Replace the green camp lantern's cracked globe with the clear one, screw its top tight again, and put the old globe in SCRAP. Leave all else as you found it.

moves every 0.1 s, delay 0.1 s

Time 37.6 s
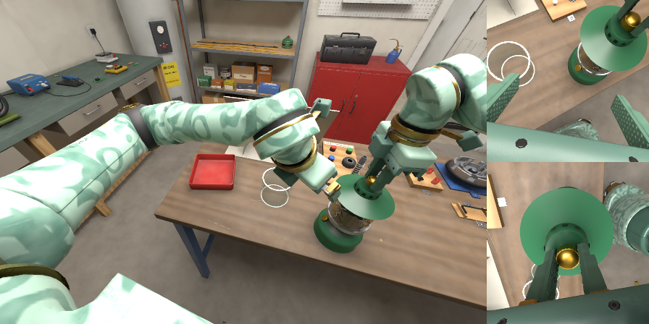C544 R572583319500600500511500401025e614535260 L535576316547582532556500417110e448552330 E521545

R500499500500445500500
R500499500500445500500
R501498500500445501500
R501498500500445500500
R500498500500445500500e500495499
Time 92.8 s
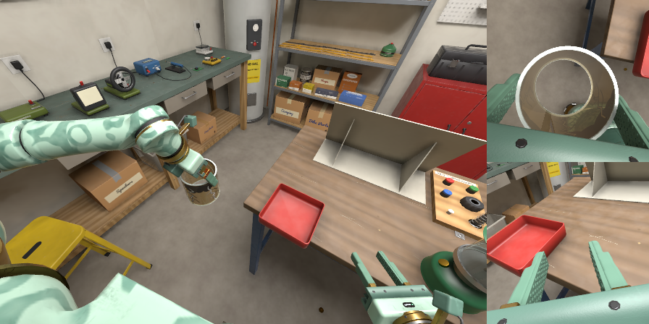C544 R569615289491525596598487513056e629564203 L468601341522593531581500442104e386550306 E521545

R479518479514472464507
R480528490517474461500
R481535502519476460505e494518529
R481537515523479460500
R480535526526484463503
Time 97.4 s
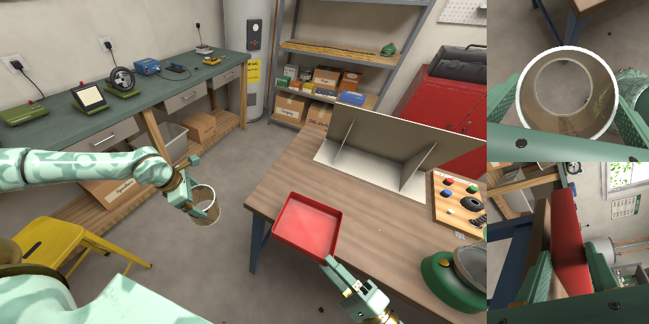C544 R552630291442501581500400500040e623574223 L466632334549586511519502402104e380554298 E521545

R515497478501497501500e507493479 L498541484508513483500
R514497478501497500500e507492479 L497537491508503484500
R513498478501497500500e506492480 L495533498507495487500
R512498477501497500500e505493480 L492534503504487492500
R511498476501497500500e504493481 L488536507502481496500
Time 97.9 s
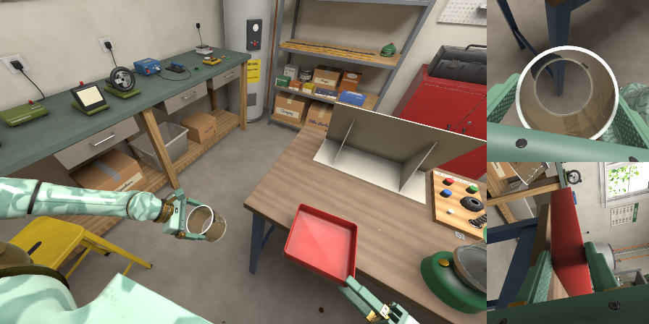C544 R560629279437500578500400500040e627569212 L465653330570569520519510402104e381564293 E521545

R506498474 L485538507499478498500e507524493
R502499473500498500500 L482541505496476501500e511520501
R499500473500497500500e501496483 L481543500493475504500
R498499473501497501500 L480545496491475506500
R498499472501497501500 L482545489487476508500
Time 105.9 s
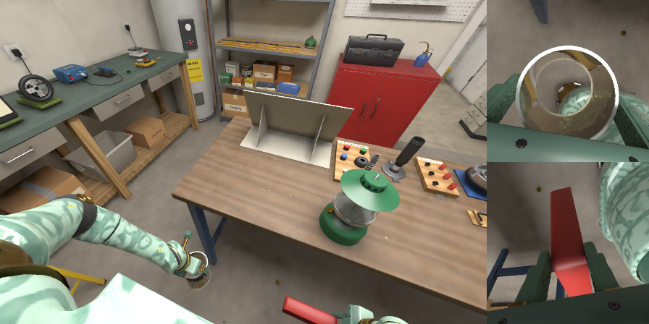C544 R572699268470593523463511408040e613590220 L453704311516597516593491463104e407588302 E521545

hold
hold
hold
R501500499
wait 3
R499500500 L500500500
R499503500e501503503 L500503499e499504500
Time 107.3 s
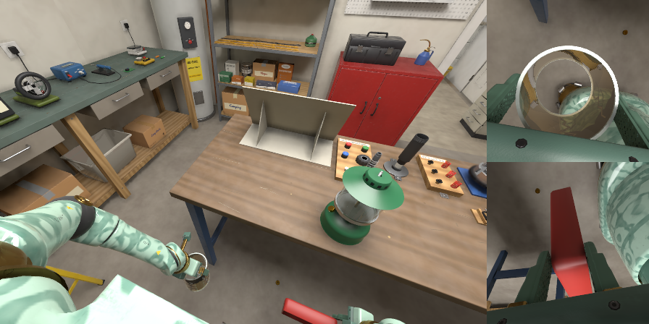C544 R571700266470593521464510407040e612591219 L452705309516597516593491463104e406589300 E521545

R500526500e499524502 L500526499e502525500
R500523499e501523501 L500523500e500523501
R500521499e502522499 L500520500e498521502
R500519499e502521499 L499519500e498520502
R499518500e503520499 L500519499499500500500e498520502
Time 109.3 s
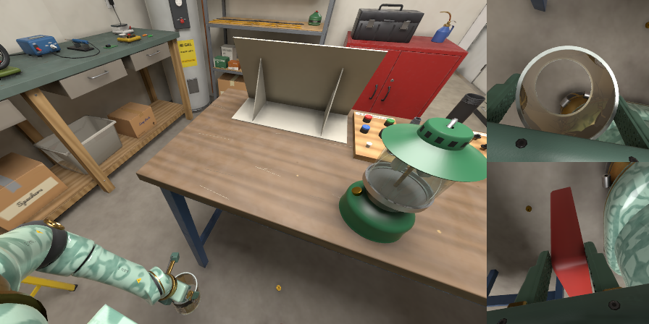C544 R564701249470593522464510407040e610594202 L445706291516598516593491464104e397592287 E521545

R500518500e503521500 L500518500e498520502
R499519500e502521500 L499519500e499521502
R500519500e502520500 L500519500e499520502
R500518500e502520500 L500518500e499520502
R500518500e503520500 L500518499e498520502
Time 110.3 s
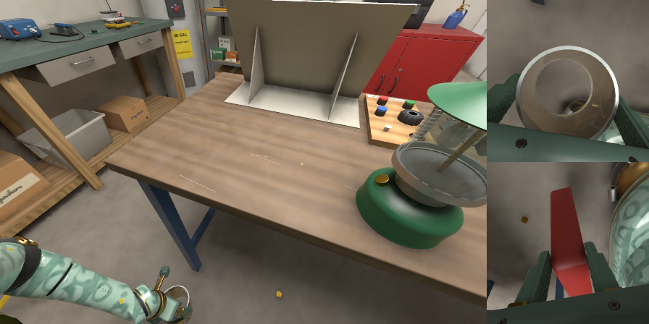C544 R559698237470593522463510407040e608591189 L440702279516597516593491464104e390589277 E521545

R500504501501500500500e501506499 L500504501e499507499
Le500502499
hold
hold
hold
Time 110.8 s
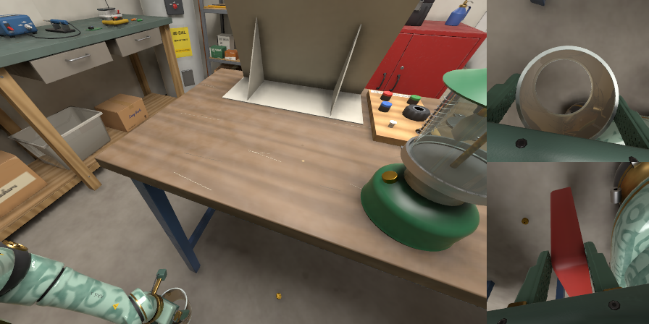C544 R559697236470593522463511408040e608591188 L440702279516597517593491464104e389589276 E521545

hold
R500503499e500504500 L500504499e499504499
R499511498e501512500 L499511498499501500500e499512498
R499519498499500501500e501519500 L499518498e498519499
R499524499e500524501 L499524498e500524499
R500526499e499525502 L499526498e502526499
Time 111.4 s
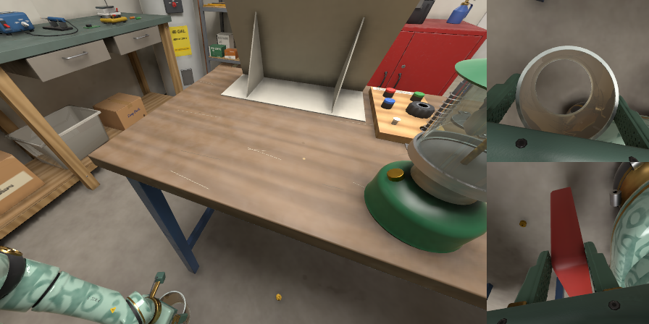C544 R558698232470593521463509407040e606593185 L438702275516598516592491463104e388591272 E521545

R500522499e500522501 L500522499e501523500
R500519500e501520501 L500520499e500521500
R500519500e501520501 L500519500500500501500e500520500
R500518500e501520501 L500518500e499520501
R500518501e501520500 L501518501e499519501
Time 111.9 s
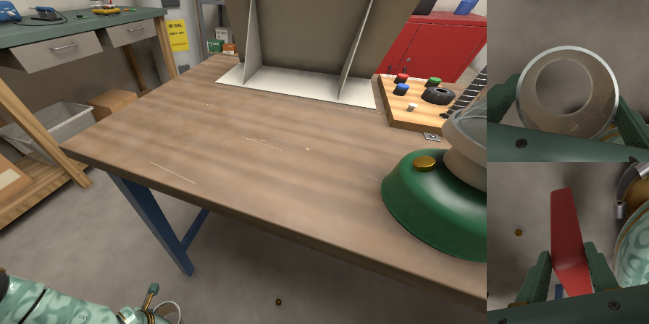C544 R555698225470593521463509407040e604592179 L436703268515598516593492463104e385591266 E521545

R501516501501500500500e502518499 L501515501e497518500
R501509502e504513498 L501509501501500499500e495513500
R501502502501500500500e502506499 L500502502e497505500
Re500501500
hold
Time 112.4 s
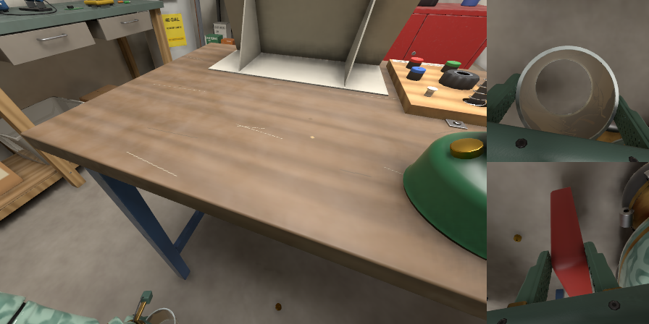C544 R554695222470593522463510408040e603589174 L434699264516597517593491463104e382587261 E521545

L500501499
hold
E493501
E471505
E443509
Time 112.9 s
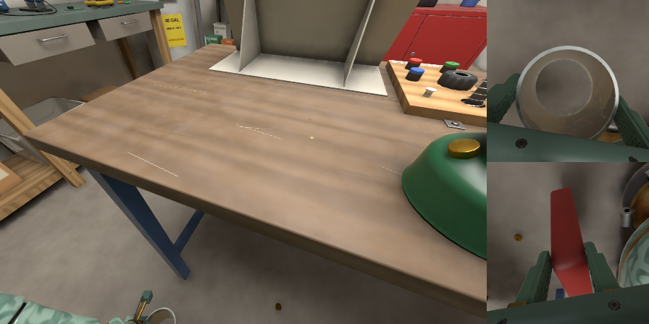C544 R554695223470593522465510407040e604589176 L434700263515597517593491464104e382588259 E521545

E424512
E425512
E448509
hold
hold
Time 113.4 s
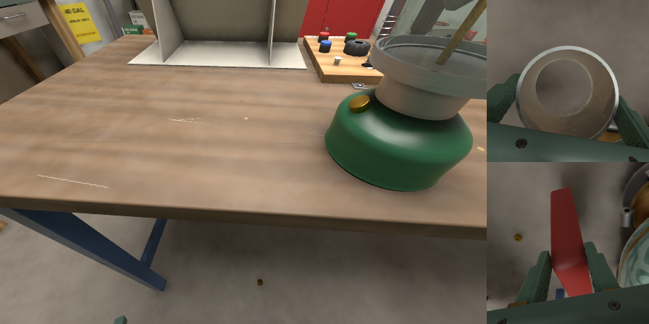C548 R553694242464593510498510401040e616588215 L426699241509597521600491497104e379587220 E501548

hold
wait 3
E500501
E508516
E520542
E533568
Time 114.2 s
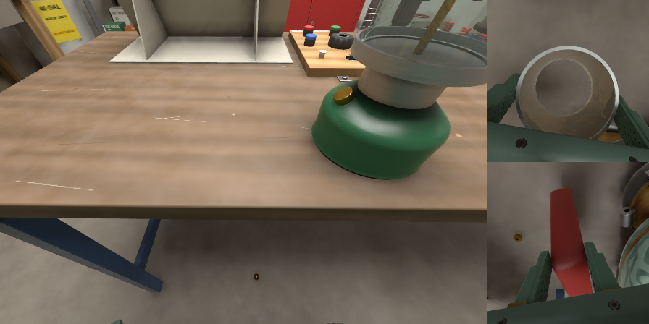C550 R553693243464593510498510401040e616588216 L426698241509597521600491498104e379586220 E501550

E537577
E530563
hold
hold
hold
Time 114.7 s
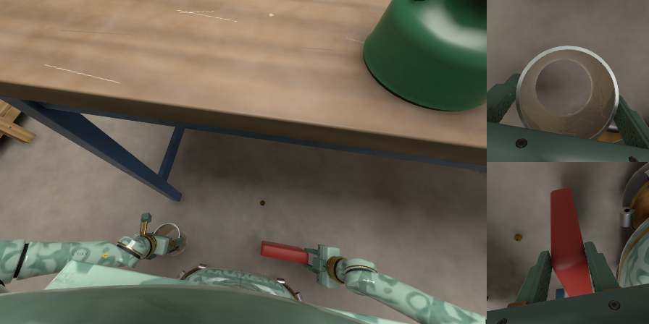C568 R554688240466593515484510402040e612583204 L429693257512597519598491483104e379581243 E510568

hold
hold
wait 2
R499500506501500500500
R498501514
R497504527503501499500
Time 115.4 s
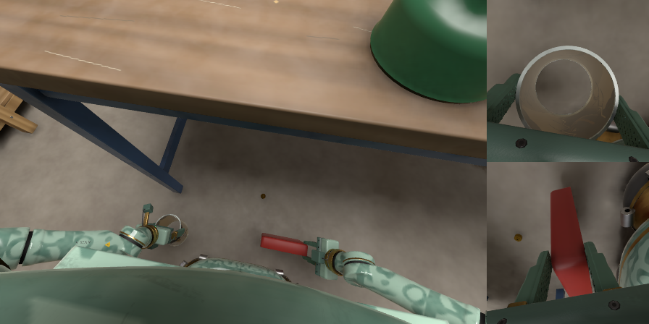C569 R554688242466593516483511402040e612583205 L429693257512597519598491483104e379581244 E510569

R496506538504501499500
R494506547504501499500
R494507552505501499500
R494507553505501499500
R494507554505501499500
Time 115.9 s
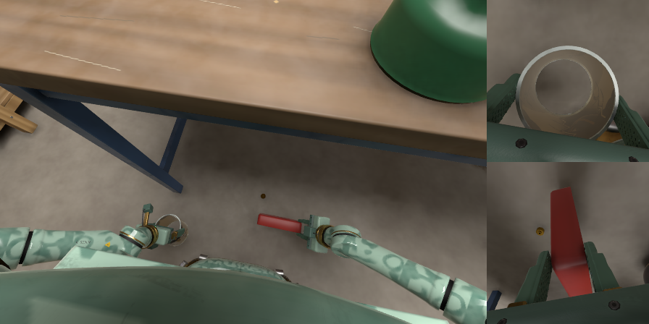C569 R551692265469592523482518403040e604591219 L429693257512597519598491483104e379581244 E510569

R494507553505501499500
R495508551506501499500
R496511548505501499500
R498514540504501499500
R500513527503501499500
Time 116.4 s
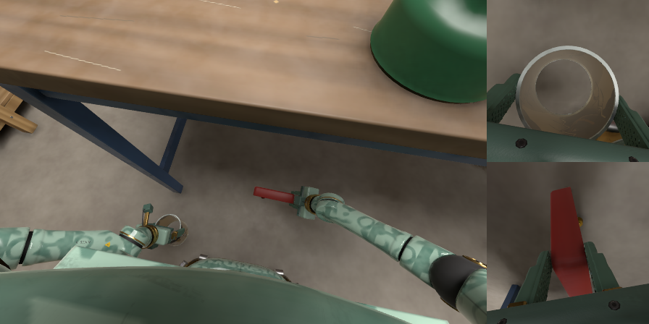C569 R548699295471590532481527406040e592596237 L429693257512597519598491483104e379581243 E510569

R501510513502500499500
R501505505
hold
R500499499
hold
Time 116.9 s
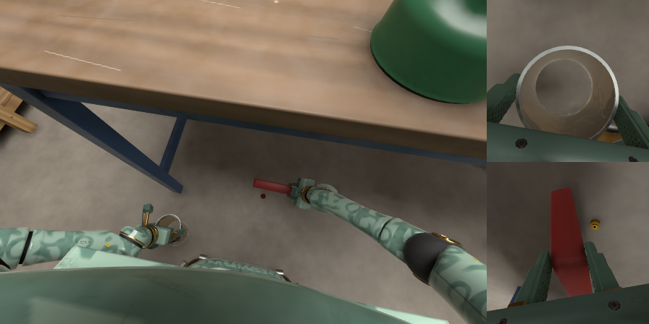C569 R549702299472590533481529406040e588596241 L429693257512597519598491483104e379581243 E510569

R500500499
R501504498500500501500
R502508497500499502500
R504512496500499502500
R505513495499499501500
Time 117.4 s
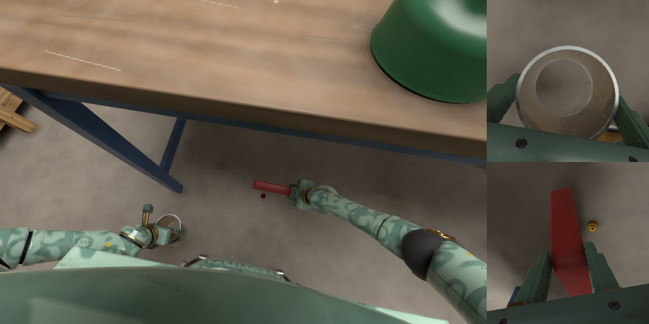C569 R550707297470590533481528406040e586596244 L429693257512597519598491483104e379581243 E510569

R503508491
R500502485499500500500
R497499480498500501500
R497498480498500501500
R496498480497500502500
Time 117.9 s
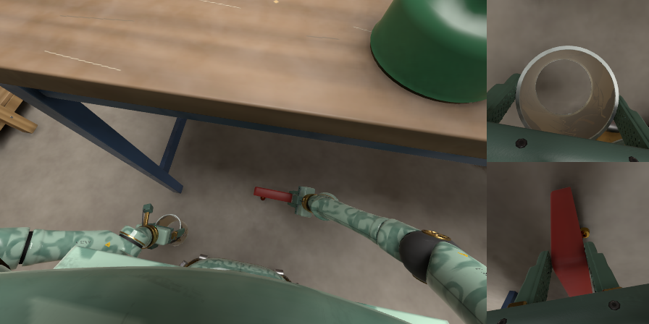C569 R549708289470591529482525405040e587597240 L429693257512597519598491483104e379581243 E510569

R497498480497500501500
R496498480497499501500
R496499480497499501500
R496499480497500501500
R497499480497500501500
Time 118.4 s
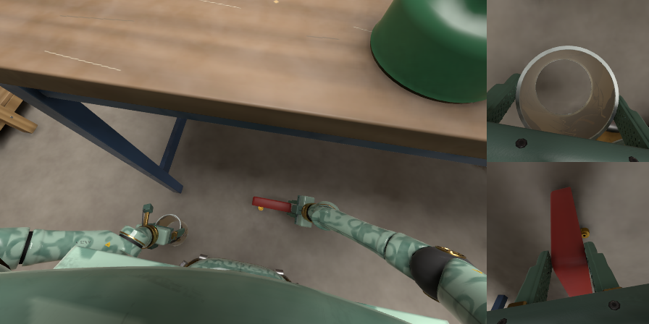C569 R547708279468592524482519403040e590598233 L429693257512597519598491483104e379581243 E510569

R496498480497500501500
R495498480497500501500
R496499480497500501500
R497499480497499502500
R496499481497499502500
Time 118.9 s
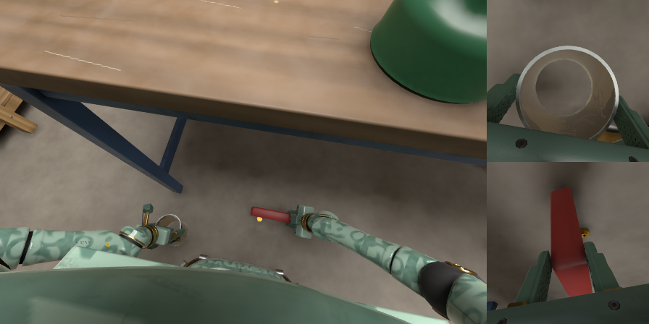C569 R545708268467593518482512402040e593597227 L429693257512597519598491483104e379581243 E510569

R496499479497500501500
R496499479497500501500
R497499481497499501500
R497499483498499501500
R497499486498500501500
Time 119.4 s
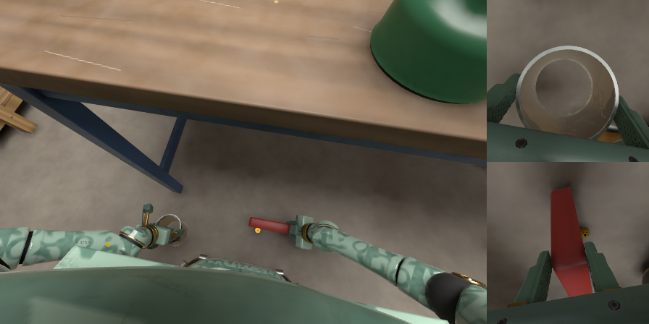C569 R544708257466593512483507402040e594597222 L429693257512597519598491483104e379581243 E510569

R498499492
hold
R500499500500500500500
R500499500
hold
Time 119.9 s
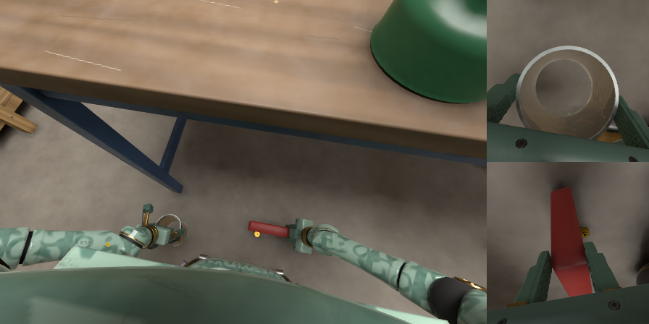C569 R543708255466593511483506402040e594597222 L429693257512597519598491483104e379581243 E510569

hold
hold
R499499500 B500499500
R498499500 B500498500
R497499501 B500497500
R496499501 B499496500
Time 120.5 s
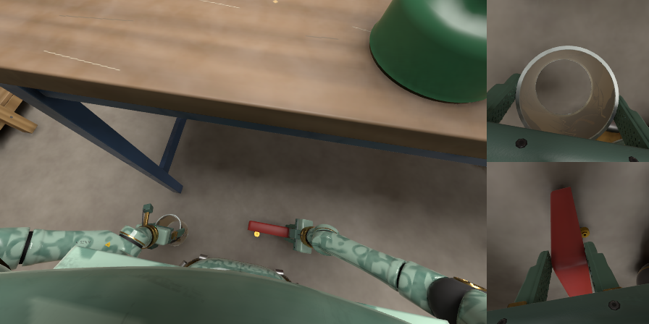C569 R543708255466593511483506402040e594598222 L429693257512597519598491483104e379581243 E510569

R494499501 B499495500
R493499501 B499494500
R492499503 B499492500
R491499503 B499491500
R490499503 B499491500
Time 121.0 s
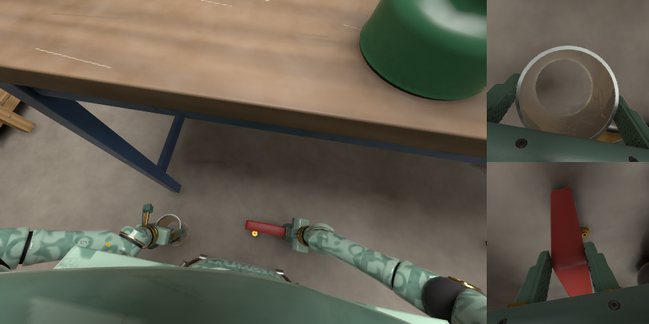C569 R539708257466593511483505402040e592599222 L429693257512597519598491483104e379581243 E510569

R489499503 B499490500
R488499503 B498488500
R488499503 B498487500
R487499504 B499487500
R486500504 B499486500
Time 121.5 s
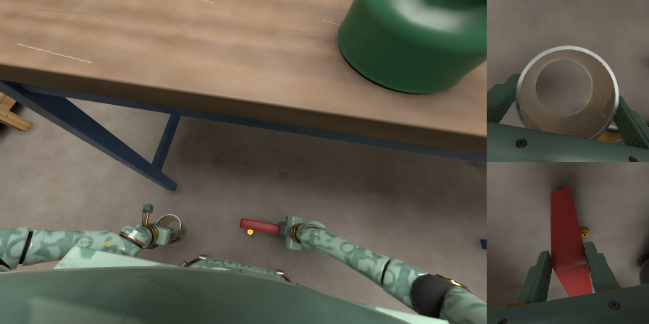C569 R533708258466593511483505402040e588601223 L429693257512597519598491483104e379581243 E510569

R485499504 B498485500
R484499504 B497485500
R484499505 B498485499
R484499505 B498484500
R484499505 B498483500
